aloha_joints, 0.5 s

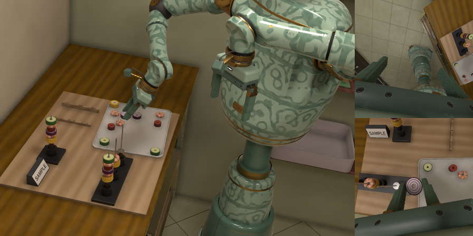R joints 34 65 -78 121 42 -87 -54, 348 -340 194, 43 -24 -87, -49 -87 0, 35. L joints 128 43 -112 104 151 -107 90, 409 211 560, 0 0 -100, 0 -100 0, 110. Torso joints 601. Base. Camera 1271 1033 1254, -54 -64 -54, -80 58 12
[2.226, 0.750, -1.952, 1.823, 2.634, -1.874, 1.573, 1.00, 0.586, 1.130, -1.359, 2.120, 0.731, -1.513, -0.934, 0.32, 0.601, 0.000, 0.000, 0.000]

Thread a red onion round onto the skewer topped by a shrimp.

[2.228, 0.750, -1.951, 1.820, 2.637, -1.876, 1.573, 1.00, 0.770, 0.801, -1.300, 1.966, 1.035, -1.894, -0.790, 0.26, 0.600, 0.000, 0.000, 0.000]
